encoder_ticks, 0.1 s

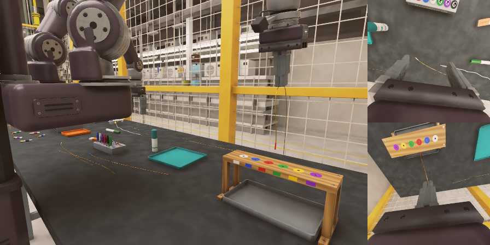R joints 43 18 14 98 10 43 -47, 386 -457 299, 17 0 -99, 5 100 1, 0. L joints 8 32 22 96 0 30 -8, 455 243 158, 0 0 -100, 0 100 0, 94. Torso joints 778. Base. Camera -174 -625 295, 74 65 -19, 66 -75 -1
2538,2252,2210,3164,2159,2539,1517,0,2139,2416,2296,3145,2049,2384,1956,94,778,0,0,2048

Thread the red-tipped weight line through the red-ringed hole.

2556,2267,2210,3149,2155,2536,1504,2,2139,2416,2296,3145,2048,2384,1957,94,778,0,0,2048
